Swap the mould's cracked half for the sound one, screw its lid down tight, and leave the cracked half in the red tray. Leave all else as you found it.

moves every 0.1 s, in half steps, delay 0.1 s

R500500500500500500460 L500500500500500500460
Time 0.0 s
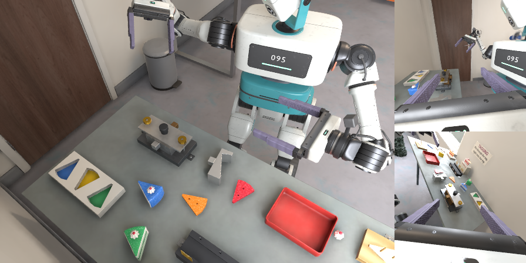C551 R455642459505553415411464472128e471671550 L545648386422512562561490579128e637692381

R498500492504502498460 L497506501500498493460
R492500478506506494460 L491516499499496483460
R488500456514512490500 L483532496500490467500
R484502433520518484460 L477548495500480448460
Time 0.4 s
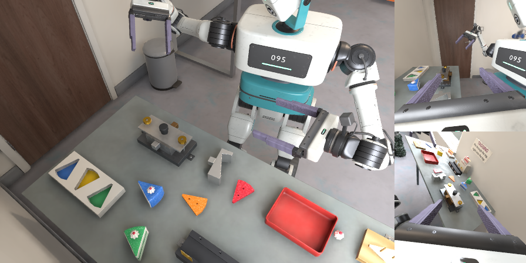C551 R454642456504556417409468474100e469669549 L543651386422519560558484580109e638691380

R489504410525524480460 L477556488498468432460
R495506392527528480460e409420408 L484558480495458423468
R510512385526528481500e409436379 L498552470494446425500
R523518386522528484500 L514542459490436430500
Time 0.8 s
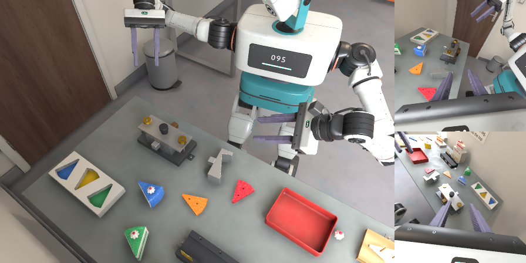C551 R453644435499572430402486486048e453652536 L539663383430560539520464591048e639676373

R536524392522528488500 L531526456486430436500e484414478
R549534398522530488500 L543510452481426445500e485402483
R559542407521532490500 L549498450478428457500
R567550417521532490500 L553486455477434469500e519384503
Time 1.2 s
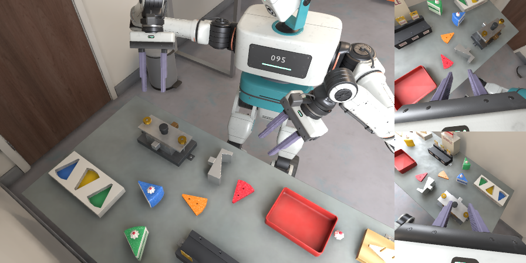C551 R462650411494584446400497507048e440641505 L547668372455589497455480587048e637655368

R569552433520532491500 L543482466480448480500e524386511
R565550451517530492500 L531484477484464488500e514426511
R550542466513524494500 L515492488492482495500e505462508
R535530479509516497500 L505496496
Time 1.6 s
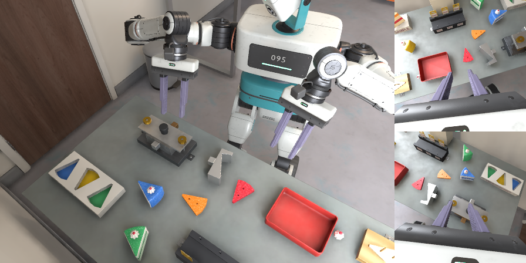C551 R477662398488591461405500530048e441635477 L555665365474592472426500568048e640634369

R520516491504508498500 L502498501500500500500
R507506497
R500500500500500500500
hold
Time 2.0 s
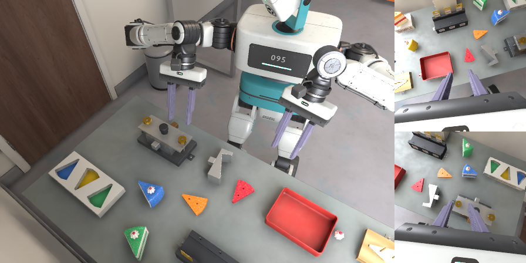C551 R480665396487593465406500535048e443634469 L556664365474592471426500567048e640633370

hold
B500500495
B501500483
B502500467
L497500501 B503500452
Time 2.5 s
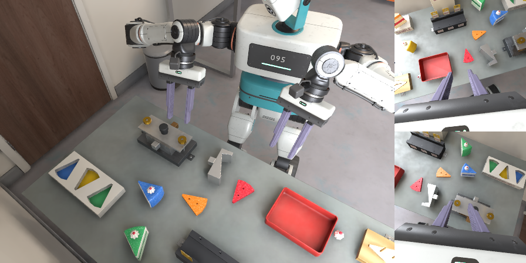C551 R479664398486593465407500537048e443634472 L553664366473592472427500569048e638633368

R499500502 L497500501 B504500441
R498500503 B505500435
L498500499 B505500434
B504499437
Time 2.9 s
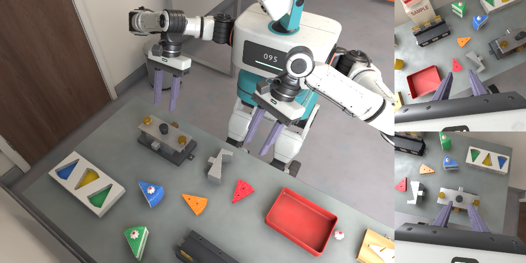C551 R465664415480593468415500552048e443634494 L533665370469592477440500580048e617633358

B503499444
B503500455
R501500498 B502500470
R502500497 B501500487
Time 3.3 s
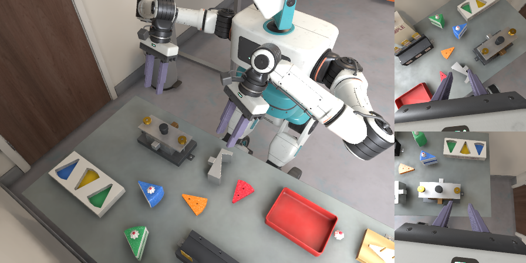C551 R454664434475593472425500566048e446634516 L513664378466592483455500589048e594633351

R502500497 L503500499
hold
hold
L500500500
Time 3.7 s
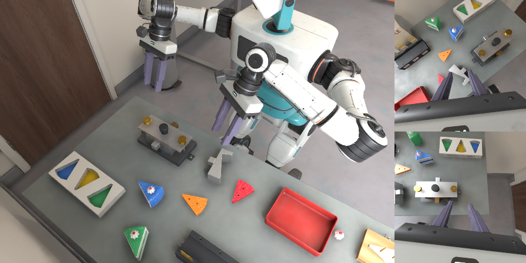C551 R454664436474593473427500568048e447634518 L511665379465592483457500590048e591633351

hold
hold
R498502496499510494500 L494502501498510496500
R495504492497522491500 L488502504494524491500e492486505
R495508485496540483500e503482485 L480504506488542485500e485476509
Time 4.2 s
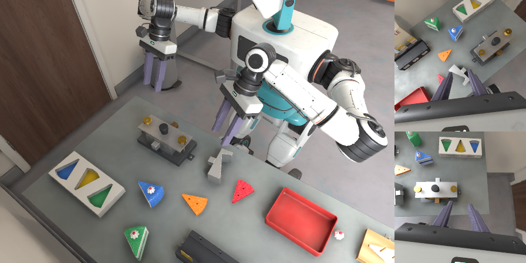C551 R454665436475593473429501570048e447634517 L511665379466593484460501592048e591633351

R492510478496558476500e503476473 L472506510483560482500e467482514
R490512472496574473500 L464510512484576478500
R487514468497584472500 L459512516483588475500
R488518466500588471500e506480454 L458514518483594475500e447482528
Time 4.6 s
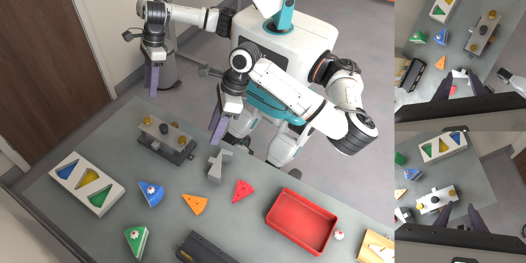C551 R452667431481596480466512593048e447631512 L505666381473595487504514599048e584629354

R491518466500590474500e509476456 L457514520485594476500e449478531
R491518466502592478500e508486450 L455512521488596478500
R491522466504590479500 L455516526491596480500
R492526469506582483500 L454520527495596482500e446492539
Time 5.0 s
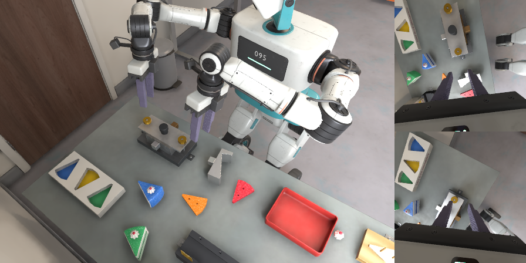C551 R450671424491599491536511593048e449627500 L495669385485599493571516569048e570626361

R494528472508570488500 L457520527497596482500e444488547
R496530481505550492500 L459520526500590486500e445504545
R496530488503532495500 L463528524500578488500
R499522494501516498500 L474530519501558491500
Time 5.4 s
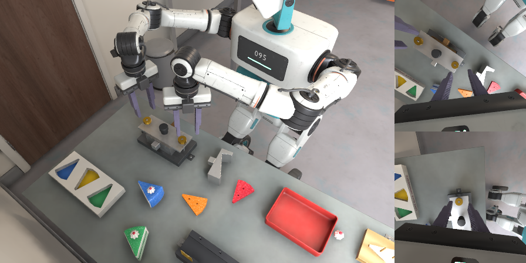C551 R448677418500600499578501562048e450629491 L485673391496600498600505505048e558626371

R501516498 L482528513500538496500
R500510500 L491524506501520498500
L497518501
L500510500
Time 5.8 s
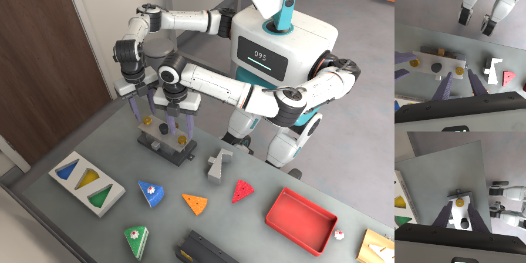C551 R448681417500600500583500556048e450630490 L481680394500600500596500473048e552630375

hold
R500500500
hold
L500500500
hold
L500502500
R500504500 L500506500
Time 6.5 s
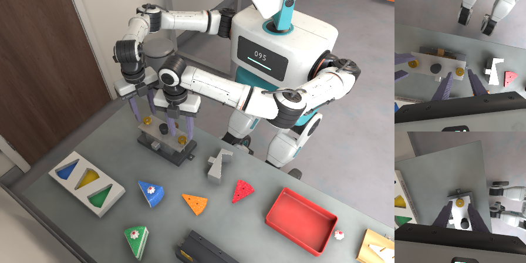C551 R448681417500600500583500556048e450630490 L481681394500600500596500473048e552630375

R500510500 L500510500
R498518499 L500518500
R499524497 L500524500
R501528498 L498526499
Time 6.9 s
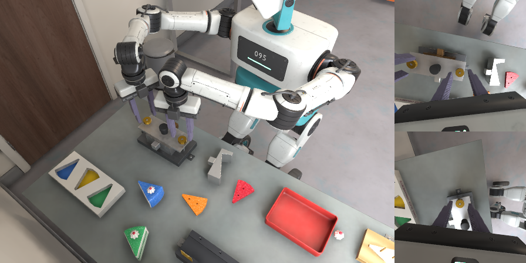C551 R448683417500600500583500556048e450631490 L481683394500600500596500473048e552631374

R500526500 L498524499
R499516502 L500518500
R500510500 L500512500
hold
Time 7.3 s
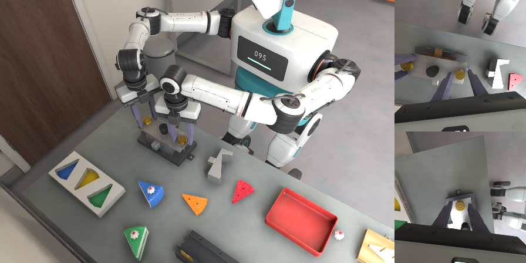C551 R448688417500600500583500556048e449634491 L481689394500600500596500473048e552634373

hold
R500500500500500500460 L500500500500500500460
R500500500500500500460 L500500500500500500460
R500500500500500500460 L500500500500500500460
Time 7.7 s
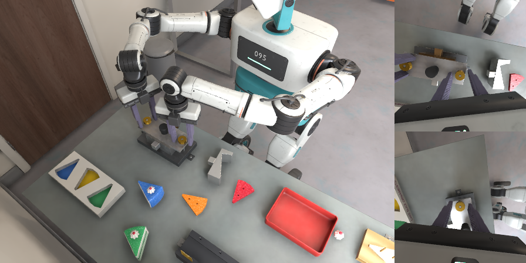C551 R448689416500600500583500556048e449634491 L481689394500600500596500473048e552634373

R500500500500500500467
L500500500500500500467
hold
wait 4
R500500500500452500500 L502498501500450500500
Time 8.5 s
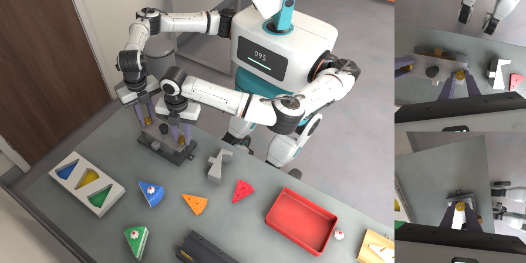C551 R448689416500600500582500557029e449634491 L481689394500600500596500473028e552634373

R500500500500402500500 L502498501500400500500
R500500500500384500500 L502498501500384500500
R500500500500382500500 L502498501500382500500
R498500499500382500500 L502498501500382500500
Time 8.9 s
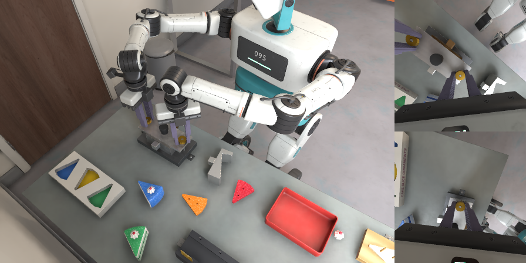C551 R448689417500600500537500593028e449635490 L481689394500600500595500531028e552634373

R498500499500382500500 L502498501500382500500
R498500499500384500500 L502498501500382500500
R499500497500384500500e501498503 L502498501500382500500
R499500497500382500500 L502498501500382500500
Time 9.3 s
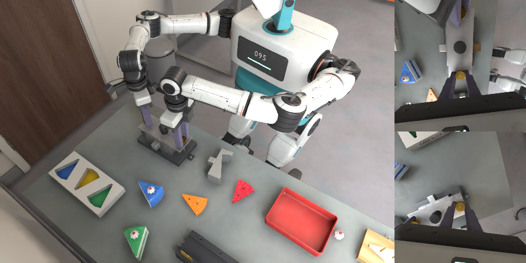C551 R448689417500600500450500587028e449637490 L481689394500600500535500594028e552632373

R499500497498382499500 L502498501500382500500
R499500497498384499500 L502498501500382500500
R499500497498384499500 L502498501500382500500
R500500496498382499500 L502498501500382500500
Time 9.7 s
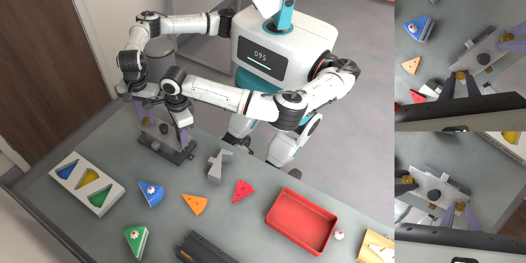C551 R448689417500600501401500515028e449637490 L481689394500600500448500586028e553631374

R502500497498382499500 L502498501500382500500
R502500497498382499500 L502498501500380500500
R502500497498382499500 L502498501502380501500
R502500497498382499500 L502498501502382501500
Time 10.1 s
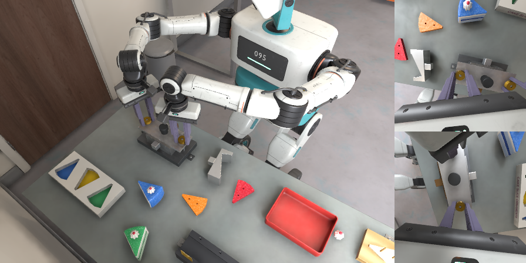C551 R448689417500600500427500432028e449638490 L481689394500600499401500513028e553629374

R502500497498390499510 L502498501500390500510
R502500497500426500508 L502498501500426500508
R504500498500474500500 L502498501500474500500
R503500499498540499500 L502498501500538500500
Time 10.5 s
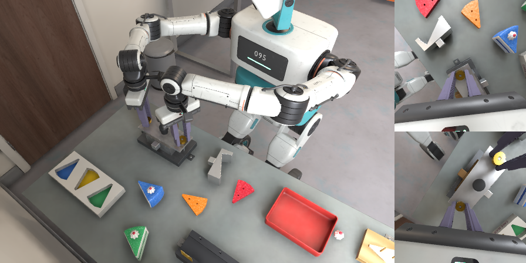C551 R448689417500600500493500400028e449639489 L481689394500600500419500441028e553627374

R503500499498592499500e500490500 L502498501500592500500
R500500500500614500500 L500500500500612500500
R498498499500618500500 L498502499500616500500
R500500500500618500500 L498500499500618500500
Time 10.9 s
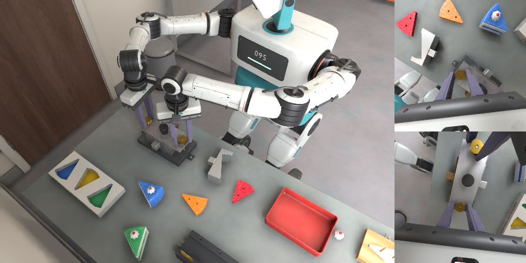C551 R448689416500600500442500418036e449638490 L481689394500600500400500492036e553628374

R500500500500616500500 L500500500500618500500
R500500500500616500500 L500500500500616500500
R500500500500618500500 L500500500500616500500
R500500500500618500500 L499500502500618500500
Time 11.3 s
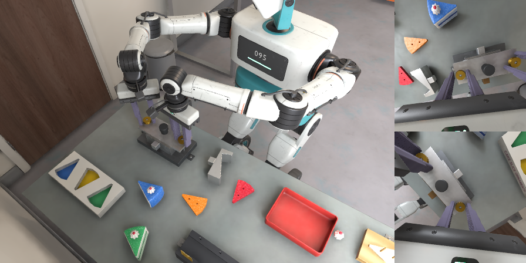C551 R448689416500600500400500494036e449638490 L481689394500600500431500573036e553630374

R500500500500616500500 L499500502500618500500
R500500500500616500500e501492503 L500500500500618500500
R500500500500618500500 L501500498500616500500
R500500500499618502500 L500500500502616501500
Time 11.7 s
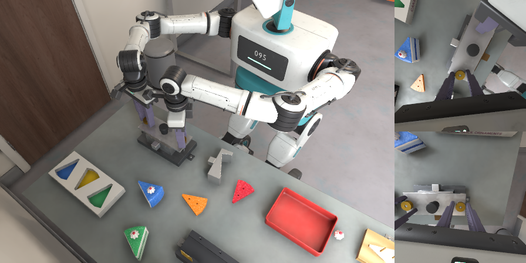C551 R448689416500600500433500574036e449637490 L481689394500600500515500599036e552632374

R500500500499616502500 L500500500502618501500
R500500500500616500500 L500500500500618500500
R500500500501618498500 L500500500500616500500
R500500500500618500500e502490501 L500500500500616500500
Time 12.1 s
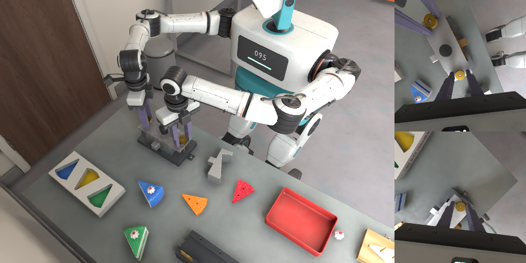C551 R448689416500600500517500599036e449636490 L481689394500600500587500550036e552634373

R500500500500610500464 L500500500500610500464
R500498500500572500500 L500500500500574500500
L500500500500526500500
R500500500500462500500 L500500500500460500500
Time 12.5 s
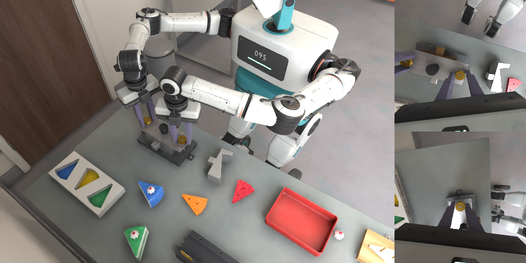C551 R448689416500600500580500560029e449634491 L481689394500600500597500477036e552635373

R500500500500408500500 L500500500500408500500
R500500500500386500500 L500500500500386500500
R500500500500382500500 L503500499500382500500
R498500499500382500500 L503500499500382500500
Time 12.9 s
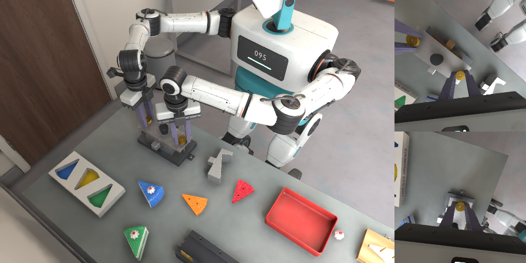C551 R448689417500600500537500593029e449635490 L481689394500600500595500531029e552634373

R498500499500384500500 L503500499500382500500
R498500499500384500500 L502500501500384500500
R498500499500382500500 L502500501501384498500
R499500497500382500500e501498498 L502500501501382498500
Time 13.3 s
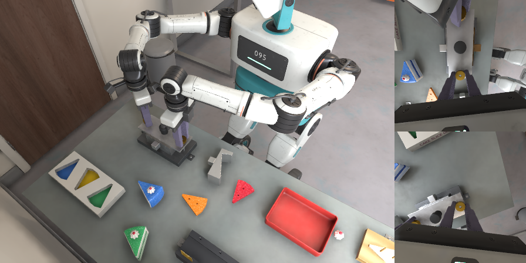C551 R448689417500600500450500587029e449637490 L481689394499600500534500594029e552633373

R499500497500382500500 L502500501501382498500e503488502
R499500497500382500500 L502500501501384498500
R499500497498384499500 L502500501501384498500
R500500496498384499500 L502500501501382498500
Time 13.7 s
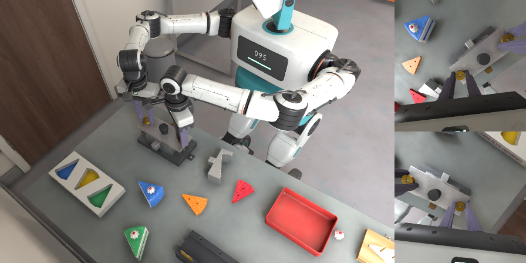C551 R448689417500600500401500515029e449637490 L481689394500600500448500585029e553631374

R502500497498382499500 L502500501500382500500
R502500497498382499500 L502500501500382500500
R502500497500382500500 L502500501500384500500
R502500497500382500500 L502500501500384500500
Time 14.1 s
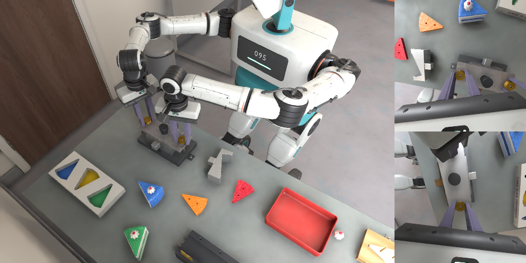C551 R448689417500600500427500432029e449638490 L481689394500600500401500512029e553629374

R502500497501390498500 L502500501500390500500
R504500498501426498500 L502500501500426500500
R504500498500466500500 L502500501500466500500
hold
